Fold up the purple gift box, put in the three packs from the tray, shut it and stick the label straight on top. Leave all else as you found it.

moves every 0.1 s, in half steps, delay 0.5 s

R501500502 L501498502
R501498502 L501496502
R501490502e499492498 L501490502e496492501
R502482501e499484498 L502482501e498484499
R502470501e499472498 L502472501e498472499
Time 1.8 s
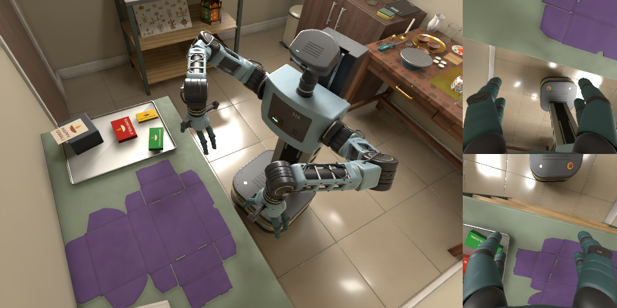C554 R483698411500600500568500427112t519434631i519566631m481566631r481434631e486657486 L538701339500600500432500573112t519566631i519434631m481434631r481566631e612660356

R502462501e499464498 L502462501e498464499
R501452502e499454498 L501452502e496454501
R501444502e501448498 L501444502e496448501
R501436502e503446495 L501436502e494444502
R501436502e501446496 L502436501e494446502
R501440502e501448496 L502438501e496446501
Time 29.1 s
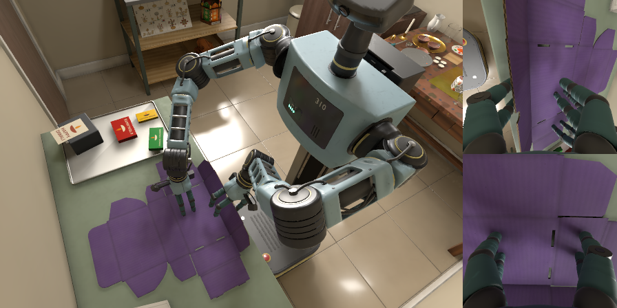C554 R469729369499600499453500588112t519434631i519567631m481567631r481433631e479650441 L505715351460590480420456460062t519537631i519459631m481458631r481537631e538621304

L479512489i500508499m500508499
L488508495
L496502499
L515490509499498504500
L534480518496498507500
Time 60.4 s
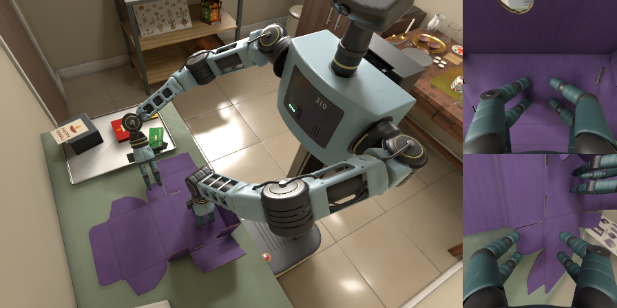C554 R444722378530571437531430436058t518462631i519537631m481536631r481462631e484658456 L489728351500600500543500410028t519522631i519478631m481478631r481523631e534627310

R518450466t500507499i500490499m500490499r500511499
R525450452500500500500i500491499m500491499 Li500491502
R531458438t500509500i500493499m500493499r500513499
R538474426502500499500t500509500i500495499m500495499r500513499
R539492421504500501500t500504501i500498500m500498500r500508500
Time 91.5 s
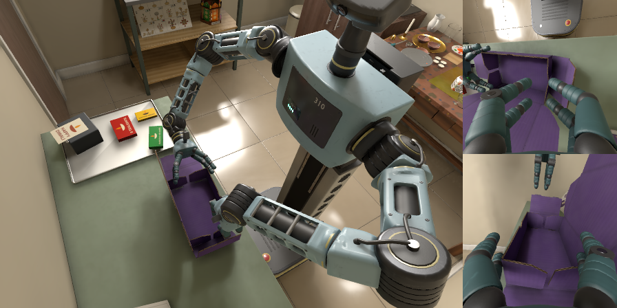C554 R481711381540517410410487458112t518432630i519568630m481569630r481432630e493653479 L507689328486594531541534415026t518522630i519479630m481479630r481520630e571605277

L491574515
R499508502m500501500
Rm500502499 L499506504
Rm500502499r500501501
Rm500502499
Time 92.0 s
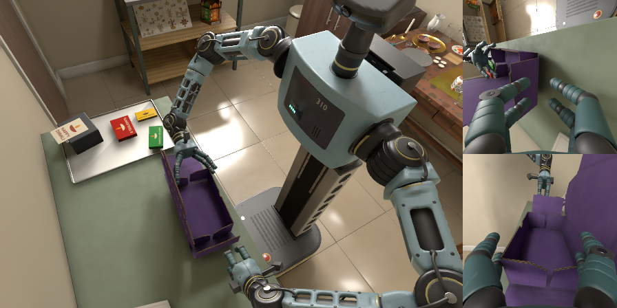C554 R482712381540517410410489458112t518432630i519568630m481566631r481432630e493653479 L514707307471572563531569435029t518523631i519478631m481478631r481522631e596626269

hold
Rm500503499
L502498501
Rm500503499 L504498501
Rm500503499
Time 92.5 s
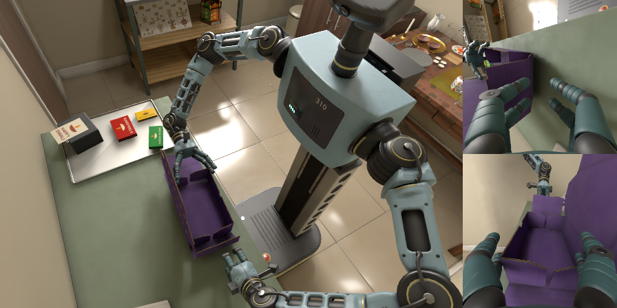C554 R482712381540517410410488458112t518432630i519568630m481566630r481432630e493653479 L513713308470571564530571436029t518523631i519478631m481478631r481522631e592631270

L501500502
hold
Rm500502499
Rt500502501i500498501m500499500
R496508501i500494502m500494502r500506502 L485502504500504500500
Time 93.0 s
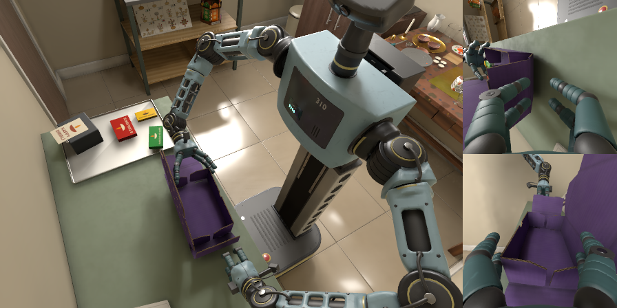C554 R482712381540517410410488458112t518432630i519568630m481568630r481431630e493653479 L514713308470571564530571436029t518523631i519478631m481478631r481522631e592630270

R496508499t500505502i500489504m500490504r500510504 L466506513500508500500
Rt500500501i500499500m500499501r500502501 L456504530500508500500
Rt500499500i500503499 L457496550
R498508501m500504499 L466484561500502500500e464490505
L472476565e466482505
Rm500504499 L472478567493500498500
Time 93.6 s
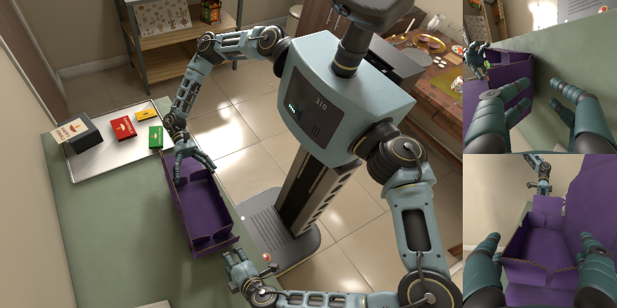C554 R482712381540517410410488458112t518433630i519568630m481568630r481431630e493653479 L513713308470571564530571436029t518523631i519478631m481478631r481522631e592631270

Rm500503499 L470488568484500494500
L472498565472500489500
Rm500502498 L474508558465500484500e415444531
Rr500502501 L482508540472500487500e433460528
Rm500503498 L491506521
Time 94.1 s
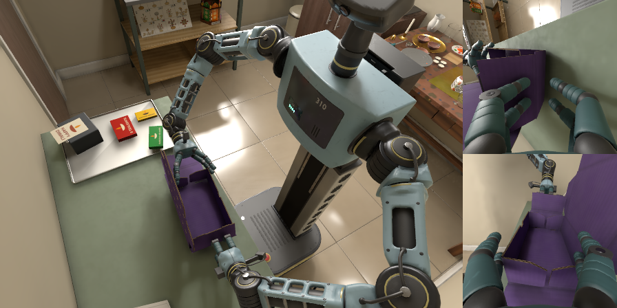C554 R481712381540517410410488458112t518433631i519566631m481565632r481433630e492653479 L505712318473571565527571435029t518523631i519478631m481478631r481522631e582630271

L498502507493500498500m500498501
hold
L500502500
Rr500503501
Rm500503499 L499502502
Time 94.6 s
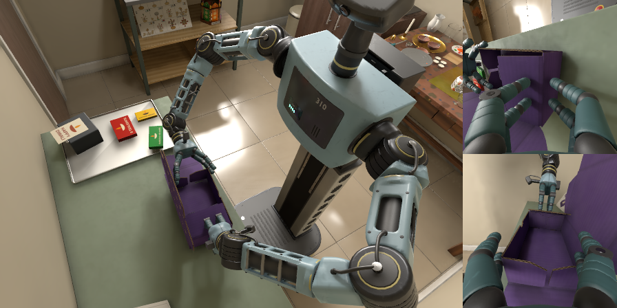C554 R481712381540517410410488458112t518433631i519566631m481566631r481432630e492653479 L500711331479583551532556423029t518523631i519478631m481478631r481522631e567621276

L497504505490500494500
L494508508477502490500e457476526
L492510510465502484500e442468538
L492512510460500482500e435474546
Rm500502500 L492514508458500482500e437476550
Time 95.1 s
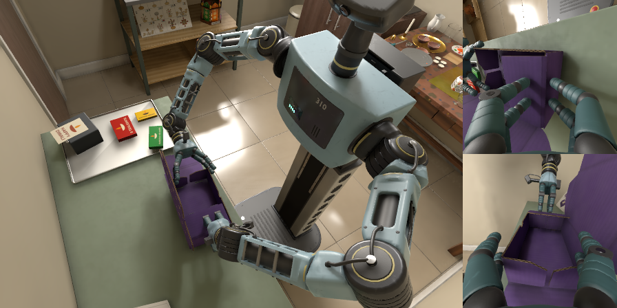C554 R481712381540517410410488458112t518433631i519566631m481566630r481433631e492653479 L500711331479585549533553422029t518523631i519477631m481478631r481522631e566620277

L493516506458500482500e439486551
Rm500501500r500503501 L495518505456500483500e441496553
L495520505458500482500m500499500e445510552
L497522505458500482500e441514561
L497522505458500482500i500500501e443512567
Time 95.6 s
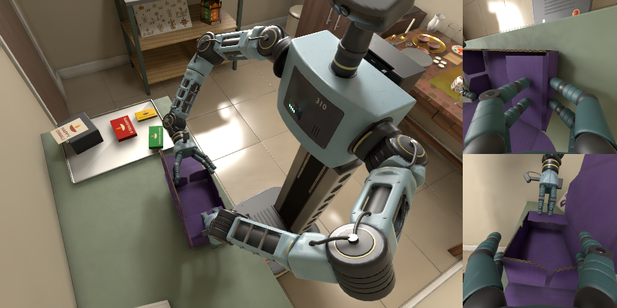C554 R481712381540517410410488458112t518433631i519566631m481567630r481433631e493653479 L499713333487594532536534413029t518523631i519477631m481477631r481522631e558615282

L499524504458500482500e442510577
Rm500500499 L499524504459500484500t500497500i500499500r500497500e446518578
L501518502470500487500t500494499i500509498m500509498r500491498e465518555
L501510498e482516527
Rm500501500 L503504495t500494498i500509497m500510497r500491497e497512503
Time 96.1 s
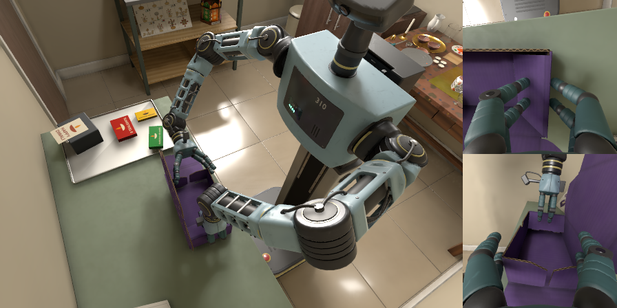C554 R481712381540517410410488458112t518433631i519566631m481567631r481434631e493653479 L498717333500600501538501407029t518523631i519477631m481476631r481523631e546615293

L502502493498500501500t500494498i500508498r500491497
L504500493502500501500t500494498i500508498m500507498r500490497
L504500493i500508498m500507498r500490497e511506480
L504498491509500504500t500495498i500509497m500508498r500490497e517504471
L506498490514500507500t500494498i500511496m500510497r500490497
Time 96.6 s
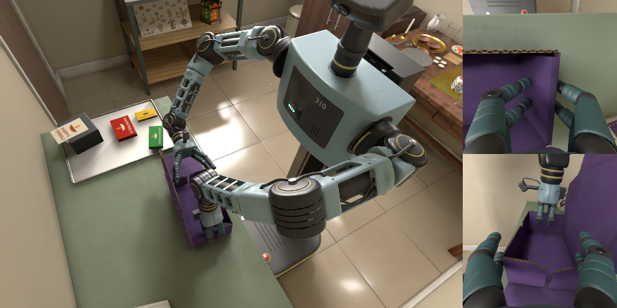C554 R481712381540517410410488458112t518433631i519566631m481566630r481434631e492653479 L498720333510597478537476410023t518520631i519481630m481481630r481520630e537618306

L505496488521500509500i500513495m500512496r500489496
Rr500502502 L504496491523500510500t500494498i500514495m500513495r500489496
L504494493525500510500i500516494m500515494r500488495
L502496493528500511500t500494498i500517493m500516494r500487495
Rm500499500r500502501 L505496495527500509500t500493497i500517492m500516493r500486494
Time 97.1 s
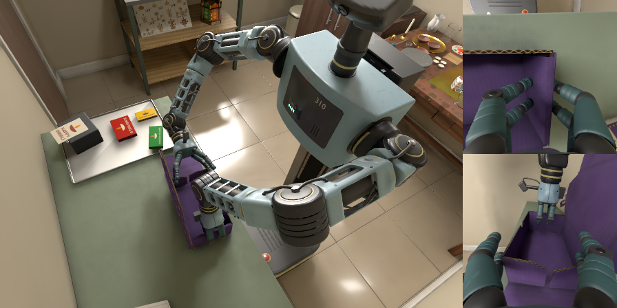C554 R481712381540517410410488458112t518433631i519566631m481567631r481434631e493653479 L499720332508598481537479410018t518516629i519482630m481483630r481516629e538619303

L505498495525500510500i500518492m500517493r500485494
Rr500502500 Lt500492497i500518491m500518492r500485493
L503498497509500504500t500492497i500520491m500519491r500484493
Lt500491497i500521490m500520490r500483492
Rr500502500 Li500522489m500521490r500482492
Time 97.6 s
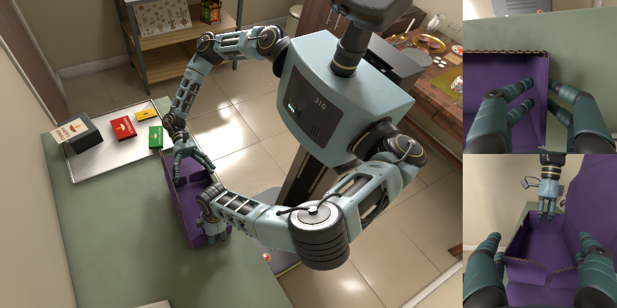C554 R481712381540517410410488458112t518433631i519566631m481567631r481433632e493653479 L499719331500600499538499408014t518514629i519484630m481484630r481514629e545618294

L501498498t500490496i500523488m500523489r500481491
Rm500500501 Li500524487m500524487r500480490
Lt500489495i500525486r500479490
Li500525486m500525487r500478489
Lt500489495i500523488m500522488
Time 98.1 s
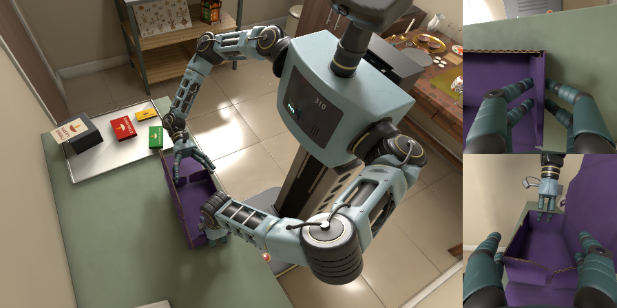C554 R481712381540517410410488458112t518433631i519566631m481566631r481434631e493653479 L499719331497600508538509408012t518513628i519484630m481484630r481513628e550619289

Li500518490m500517490r500481490
Rr500501501 L500500500500502500500t500494497i500515492m500514492r500485492
L501500502491502496500t500498500i500509496m500509496r500490496
L499502504483500492500t500500501i500506498m500505498r500494498
Rm500499500 L498502507477500490500t500502501i500503499m500502499r500496499
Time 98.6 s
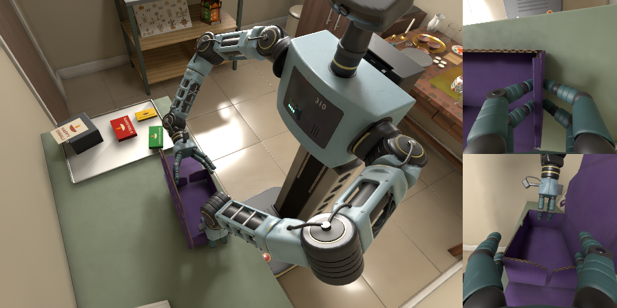C554 R481712381540517410410488458112t518433631i519566631m481567631r481434631e493653479 L499719331497600508539509408004t518510627i519490627m481490627r481510627e550619289

L498502507477500490500t500502501i500501500m500500499r500498499
Rm500500499 L497500505481502492500t500502500i500499500m500498500r500499499
Lt500502500i500498500m500497501r500499499
L501500502t500497500i500501500m500503500r500494499
L501502502500500500500i500503500m500503500r500494499
Rr500501500 Li500502500r500495499
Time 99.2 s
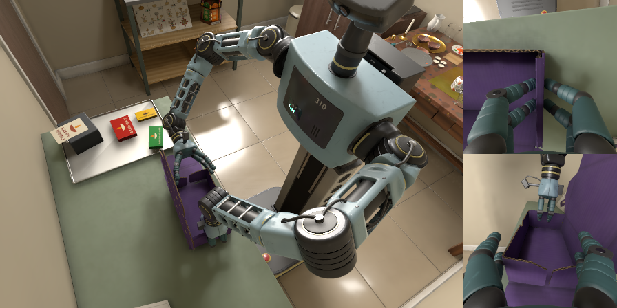C554 R481712381540517410410488458112t518433631i519566631m481566631r481433631e493653479 L499719331500600500539500408006t518512628i519490628m481490628r481512628e546619292

Rm500501500 Li500502500r500495499
hold
L501500502502500501500t500496499i500504499m500504499r500492497
L501498498512500505500t500489495i500514493m500513494r500482491
L503496495521500509500t500482491i500523486m500523487r500472484
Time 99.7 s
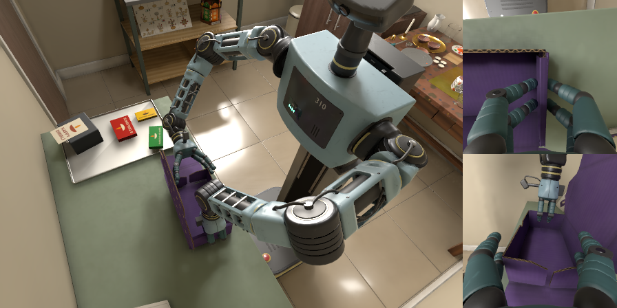C554 R481712381540517410410488458112t518433631i519566631m481566631r481433631e492653479 L499720331504600492538491408008t518513629i519490628m481490628r481513629e543618296

L502496493528500513500i500523486
L503496495530500513500
Rm500501500 L501498496521500509500t500485493
L501498498512500505500m500523486
Li500524485
hold
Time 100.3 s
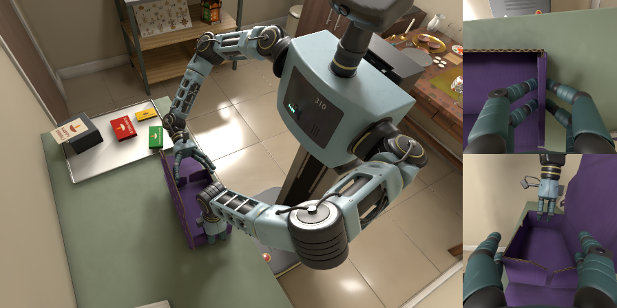C554 R481712381540517410410488458112t518433631i519566631m481566631r481433631e493653479 L499720331502600495538495408004t518512629i519491628m481492628r481512629e545619294

hold
hold
Rr500502501
L501500498
L503500497
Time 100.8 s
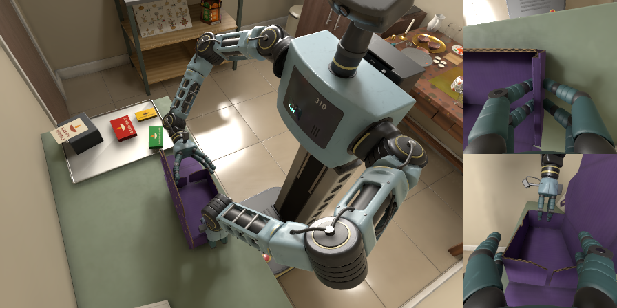C554 R481712381540517410410488458112t518433631i519566631m481567631r481433631e493653479 L499719331495599511538512408003t518510628i519491629m481491628r481510628e551620287

hold
Lt500487494m500524485r500476487
R500508500m500500499
hold
R500506500t500506500i500495500m500494500r500501500 L502500499499500498500t500489495i500522487m500521487r500479488
R500494500m500494500 L502502499488500495500t500492497i500518491m500517491r500483492
R502478491t500505500i500495500m500493501r500500501 L501504502479500489500t500494498i500515493m500514493r500486494
R509462454504502493500t500505500i500495500m500494501r500499500 L501504502479502491500t500495498i500513493m500512494r500489495
R519450408504502491500t500502501i500497501m500495502r500503501 Lt500496499i500511495m500510495r500490496
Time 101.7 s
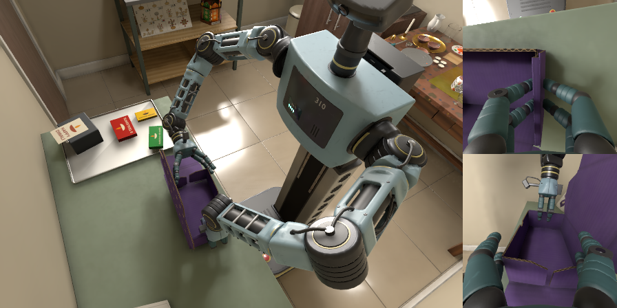C554 R481712381540517410410488458112t518433631i519566631m481567631r481434631e493653479 L499719331495599511538512408003t518510628i519490629m481491628r481510628e551620287

R533454372504504491500t500505501i500493502m500491502r500510503 Lt500496499i500510495m500509496r500490496
R543466356502504491500t500505502i500491503m500490503r500513504 Lt500497499i500509496m500506497r500489496
R553486356504504493500t500507501i500489502m500489502r500513504 Lm500506497
R558502359504504493500t500507501i500490501m500490501r500511503 Li500508496r500491496
R561512362504506493500t500496498i500506497m500507497r500498497 Lt500497499
